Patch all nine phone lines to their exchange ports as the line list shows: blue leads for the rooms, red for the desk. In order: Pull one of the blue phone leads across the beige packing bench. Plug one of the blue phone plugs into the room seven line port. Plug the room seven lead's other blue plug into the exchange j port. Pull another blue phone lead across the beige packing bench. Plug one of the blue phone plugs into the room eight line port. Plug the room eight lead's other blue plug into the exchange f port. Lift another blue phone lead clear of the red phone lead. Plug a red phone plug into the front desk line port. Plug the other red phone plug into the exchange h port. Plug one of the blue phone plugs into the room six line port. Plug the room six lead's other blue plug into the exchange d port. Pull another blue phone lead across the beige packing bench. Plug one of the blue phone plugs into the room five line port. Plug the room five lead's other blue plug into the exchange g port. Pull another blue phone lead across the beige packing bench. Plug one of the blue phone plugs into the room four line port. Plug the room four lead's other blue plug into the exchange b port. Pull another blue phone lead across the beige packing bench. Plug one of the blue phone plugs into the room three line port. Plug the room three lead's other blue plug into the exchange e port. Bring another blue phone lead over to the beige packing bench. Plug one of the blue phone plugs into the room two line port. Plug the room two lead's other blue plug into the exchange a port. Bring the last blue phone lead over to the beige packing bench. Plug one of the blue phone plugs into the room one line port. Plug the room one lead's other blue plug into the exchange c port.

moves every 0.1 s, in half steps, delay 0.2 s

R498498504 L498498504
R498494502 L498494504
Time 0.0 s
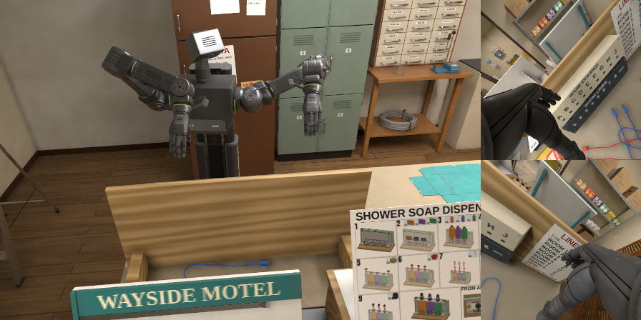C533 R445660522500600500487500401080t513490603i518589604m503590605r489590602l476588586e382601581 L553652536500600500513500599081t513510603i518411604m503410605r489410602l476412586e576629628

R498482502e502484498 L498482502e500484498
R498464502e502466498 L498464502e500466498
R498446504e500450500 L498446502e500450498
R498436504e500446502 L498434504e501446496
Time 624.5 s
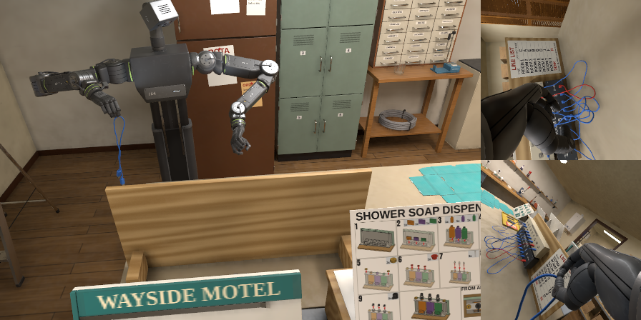C533 R383646559533591474571458443000t514533591i516543592m505538552r491536547l482535542e294633623 L504708588557568454563500578015t514480591i514441591m506464563r492467555l482467550e539651682

B502567492
B502568492
B501569492
B502571492
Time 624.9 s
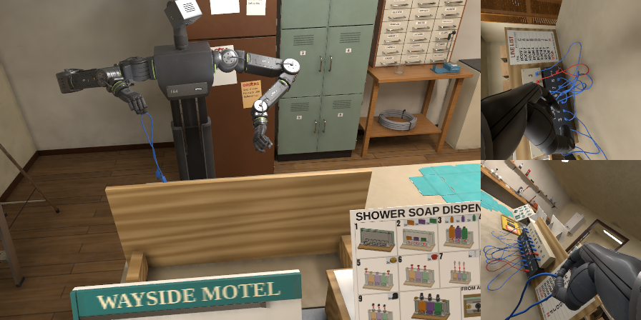C533 R408646564532591473569458442000t514533591i516543592m505538552r491536547l482535542e320633630 L529708590556568452565500576015t514480591i514441591m506464563r492467555l482467550e567651684

B502572492
B502572492
B502572492
B502572492
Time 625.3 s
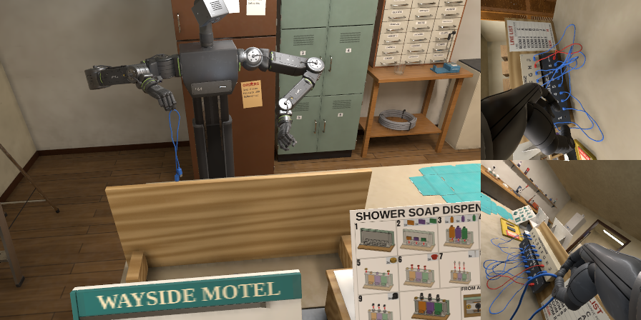C533 R435646569532591472568458440000t514533591i516543592m505538552r491536547l482535542e349633637 L557708592555568451567500575015t514480591i514441591m506464563r492467555l482467550e597651685

B502572492
B502571492
B502570492
B501569492
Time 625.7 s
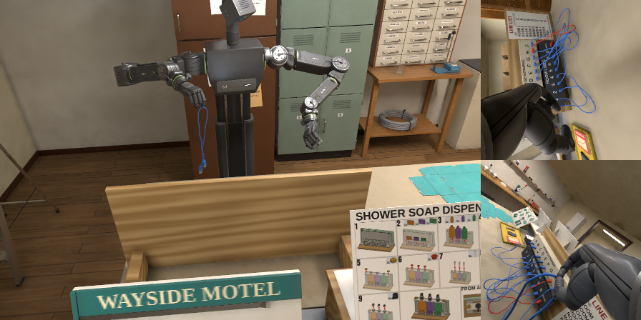C533 R463646573531591471566458438000t514533591i516543592m505538552r491536547l482535542e378633643 L585708593554568450568500573015t514480591i514441591m506464563r492467555l482467550e627651685

B501568492
B502565492
B502563493
B502561493
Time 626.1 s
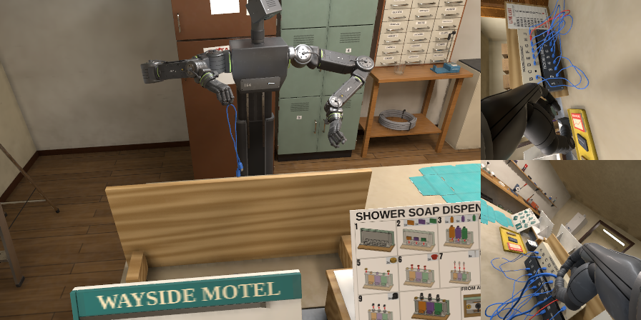C533 R490646576530591471565458437000t514533591i516543592m505538552r491536547l482535542e406633648 L612708594552568448570500571015t514480591i514441591m506464563r492467555l482467550e655651684

B501558493
B501555494
B501552494
B502549494
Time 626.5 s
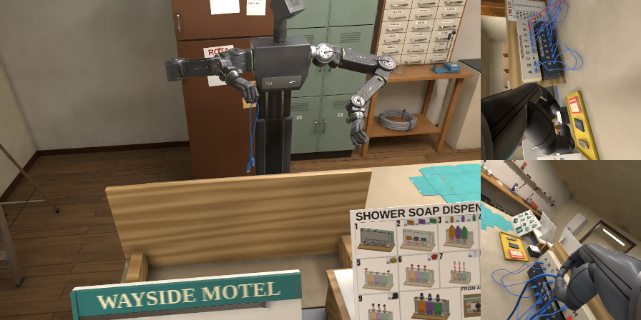C533 R513646578530591470564458435000t514533591i516543592m505538552r491536547l482535542e430633652 L635708593551568447572500570015t514480591i514441591m506464563r492467555l482467550e680651684

B501545495
B501541496
B501537496
B501533496
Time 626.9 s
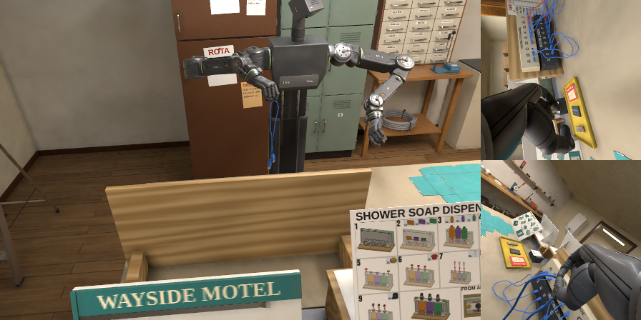C533 R531646580529591470563458434000t514533591i516543592m505538552r491536547l482535542e449633655 L654708593550568447573500569015t514480591i514441591m506464563r492467555l482467550e699651682

B500529497
B500524497
B500519497
B501515498
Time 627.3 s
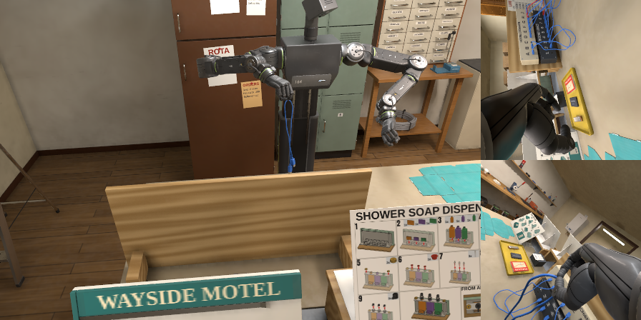C533 R544646581529591469562458434000t514533591i516543592m505538552r491536547l482535542e461633657 L666708593550568446573500568015t514480591i514441591m506464563r492467555l482467550e712651682

B501511499
B500506500
hold
hold
